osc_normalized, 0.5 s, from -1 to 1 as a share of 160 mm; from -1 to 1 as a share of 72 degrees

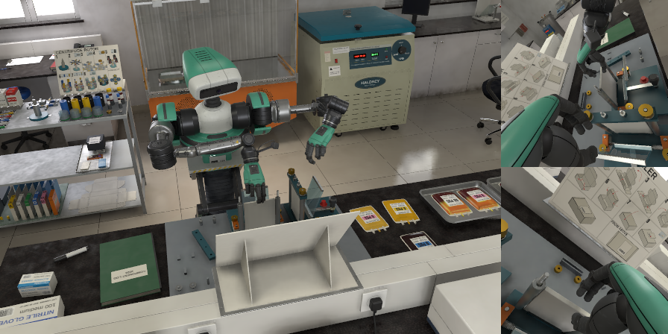R 480 102 209, 0 -1 -100, 100 -1 0, 24, tips 15 27 124, 24 66 126, 6 66 125, -10 40 66, -22 39 59. L 428 343 314, 0 0 -100, -50 86 0, 24, tips 15 -27 124, 23 -66 126, 7 -67 125, -10 -40 66, -22 -39 59. Base. Camera 1816 -171 1187, -84 15 -52, 21 98 -4

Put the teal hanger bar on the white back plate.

[0.003, -0.405, 0.063, 0.005, -0.001, -0.223, 0.12, -0.001, -0.051, -0.002, 0.000, 0.045, 0.000, 0.000, 0.051, 0.001, 0.000, 0.000, 0.000, 0.000, 0.000, 0.000, 0.000, 0.000, 0.000, 0.000, 0.000, 0.000, 0.50, 0.000, 0.000, 0.000, 0.000, 0.000, 0.000, 0.000, 0.000, 0.000, 0.000, 0.000, 0.000, 0.000, 0.000, 0.000, 0.000, 0.000, 0.000]
